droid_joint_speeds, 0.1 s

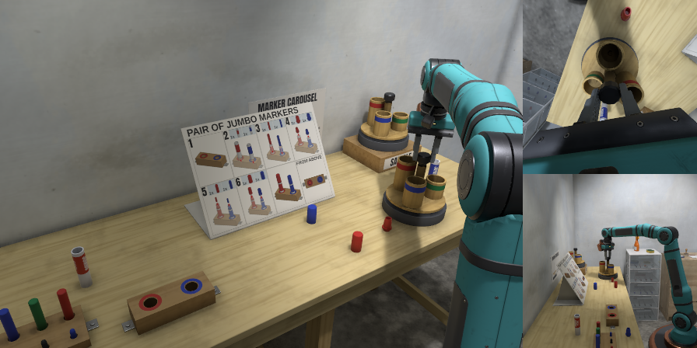R joints 46 11 85 0 84 4, 559 -509 975, 0 0 -100, 76 64 0, 34. Camera -35 424 1483, 73 -48 -49, -55 -83 0

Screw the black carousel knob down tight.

[0.01, 0.03, -0.04, 0.01, 0.09, 1.99, 1.00]
